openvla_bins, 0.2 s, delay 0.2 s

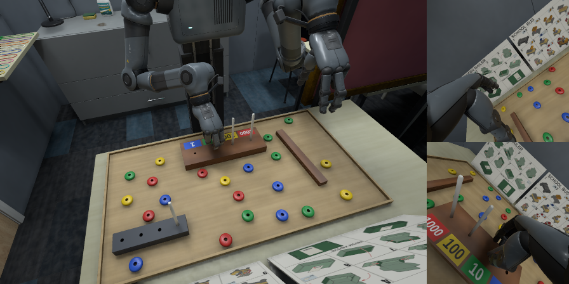R 3 -9 764, 2 64 76, 42 69 -59, 25, tips 17 27 123, 25 68 125, 6 68 124, -13 40 66. L 247 -120 547, 4 69 72, -26 -69 67, 96, tips 17 13 122, 29 -106 123, 6 -107 125, -13 -40 67. Base. Camera 631, -4 -69 -72

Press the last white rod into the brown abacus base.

124 105 96 129 129 129 67 128 128 128 128 128 128 128 128 128 128 128 128 128 128 128 128 128 128 255 128 128 128 128 128 128 128 128 128 128 128 128 128 128 128
